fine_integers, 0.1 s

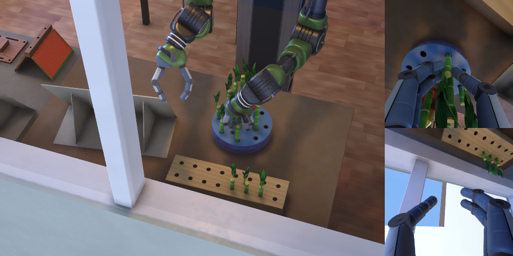R 657 -70 377, 59 28 -75, -52 85 -9, 41, tips 0 -29 146, 12 28 147, -12 28 147. L 501 85 136, -11 -5 -99, 49 -87 -1, 9, tips 0 12 146, 12 -16 147, -12 -12 146. Base. Camera 1700 464 1602, -59 -27 -76, -39 92 -2
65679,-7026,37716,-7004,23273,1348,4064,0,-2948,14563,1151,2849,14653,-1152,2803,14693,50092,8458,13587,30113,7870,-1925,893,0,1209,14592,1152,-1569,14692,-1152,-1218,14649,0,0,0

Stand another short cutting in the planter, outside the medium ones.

65663,-7038,37728,-7006,23275,1343,4129,0,-3003,14555,1152,2895,14646,-1152,2812,14688,50080,8445,12139,30150,7887,-1858,0,0,986,14523,1151,-1333,14576,-1151,-1075,14589,10,3,1
